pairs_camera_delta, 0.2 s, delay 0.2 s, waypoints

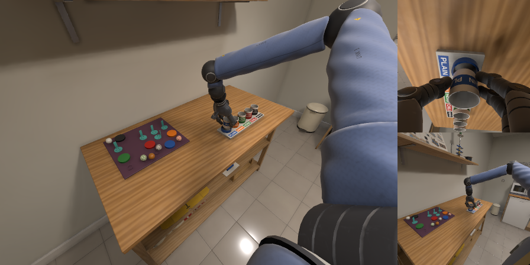R 168 -59 921, 32 53 79, -67 -47 58, 44, tips 0 -33 176, 15 31 178, -15 35 179. Base. Head -24 40. Camera 626, 0 -76 -64

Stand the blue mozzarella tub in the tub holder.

position x=+1 y=-1 z=+0 rotation rx=+0.0 ry=-0.3 rz=+0.3 grip=-14 thumb thumb_x=+0 thumb_y=+4 thumb_z=-1 index index_x=+0 index_y=+0 index_z=-1 middle middle_x=+0 middle_y=-5 middle_z=-1 | base forward=+0 left=+1 turn_left=+0.0
